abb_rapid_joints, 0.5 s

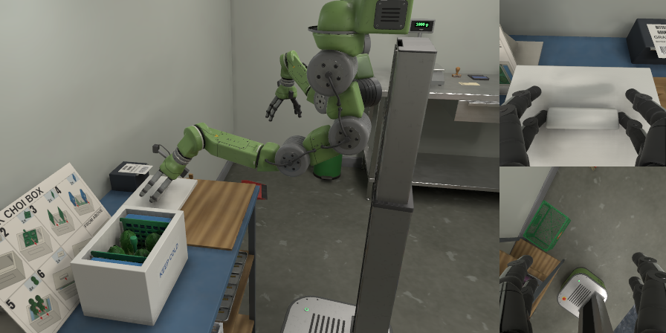R joints 46 -32 89 58 131 133 -135, 361 -486 187, 10 -11 -99, -77 -64 -1, 126, tips 18 -74 147, 18 74 147, -18 74 147, -18 -74 147. L joints -2 -20 66 54 12 -71 120, 637 199 125, 64 8 -76, 12 -99 0, 111, tips 18 64 146, 18 -63 147, -18 -55 147, -18 56 147. Torso joints 813. Base. Camera -26 1199 759, 28 -86 -44, -95 -31 -1
T_ROB_R: MoveAbsJ [45.9,-32.4,88.8,57.6,130.8,133.4,-134.8], vmax, fine, tool0;
T_ROB_R: g_MoveTo 126.1;
T_ROB_R: Set_thumb [18.4,-73.9,146.7];
T_ROB_R: Set_index [18.4,73.7,146.7];
T_ROB_R: Set_middle [-18.4,73.7,146.7];
T_ROB_R: Set_ring [-18.4,-73.7,146.7];
T_ROB_L: MoveAbsJ [-2.5,-20.4,66.1,54.2,12.5,-70.5,120.1], vmax, fine, tool0;
T_ROB_L: g_MoveTo 111.3;
T_ROB_L: Set_thumb [18.0,64.2,146.3];
T_ROB_L: Set_index [18.4,-63.1,147.0];
T_ROB_L: Set_middle [-18.4,-55.3,146.9];
T_ROB_L: Set_ring [-18.4,56.0,146.5];
Set_torso [813.4];
Set_base [0.0,0.0,0.0];

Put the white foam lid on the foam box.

T_ROB_R: Set_index [18.4,73.6,146.7];
T_ROB_L: MoveAbsJ [1.7,-24.6,76.3,58.7,20.4,-83.1,119.1], vmax, fine, tool0;
T_ROB_L: g_MoveTo 111.7;
T_ROB_L: Set_thumb [18.1,64.2,146.2];
T_ROB_L: Set_index [18.4,-63.5,147.0];
T_ROB_L: Set_middle [-18.4,-51.6,147.4];
T_ROB_L: Set_ring [-18.4,52.2,147.0];
Set_base [0.1,0.1,0.0];
